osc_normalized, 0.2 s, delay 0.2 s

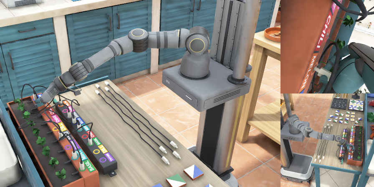R 757 -161 98, 52 -65 -56, 77 63 -2, 4, tips 14 26 91, 16 46 93, 5 38 52. Base. Camera 954 982 841, -44 -72 -54, -85 52 0

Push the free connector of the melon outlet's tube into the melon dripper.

[0.000, 0.000, 0.000, 0.000, 0.000, 0.000, 1.00, 0.004, 0.019, -0.012, 0.006, -0.016, -0.015, 0.000, 0.000, 0.000, 0.000, 0.000, 0.000]
